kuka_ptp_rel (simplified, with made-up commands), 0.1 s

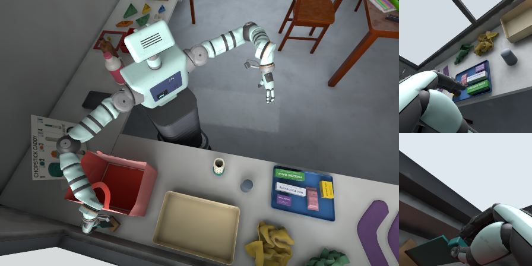R joints 51 94 -64 76 86 -78 103, 435 -681 173, -10 -2 -99, 27 -96 0, 7, tips 13 28 104, 17 48 105, 3 48 106. L joints 52 93 -16 112 121 -92 48, 465 341 394, 0 0 -100, -96 29 0, 81, tips 13 10 103, 18 -89 104, 3 -90 105. Torso joints 249. Base. Camera 766 -199 1183, -38 19 -91, 59 80 -7

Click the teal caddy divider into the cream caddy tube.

R: PTP_REL {A1 1.93, A2 -0.68, A3 1.09, A4 -0.82, A5 0.47, A6 -1.55, A7 -2.65}
R: GRIP(0.0)
L: PTP_REL {A1 0.07, A2 -0.08, A3 -0.06, A4 -0.06, A5 -0.03, A6 -0.06, A7 0.01}
